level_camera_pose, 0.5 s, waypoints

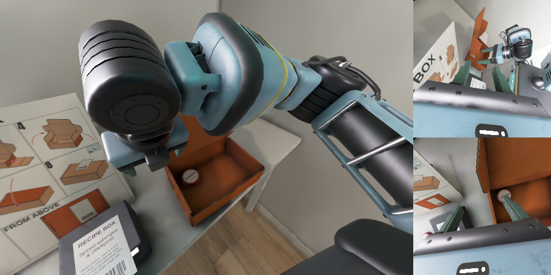R -110 234 195, -21 92 34, 85 0 53, 90. L -331 81 145, 82 42 39, 57 -51 -65, 50. Base. Head -19 40. Camera 389, 0 65 76, 100 0 0
R473559299479592534585500553090 L417520286582542539557449435050 B500500500 E500500

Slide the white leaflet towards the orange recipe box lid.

R472558298479591535585499553090 L417520285582542539557449435050 B455531464
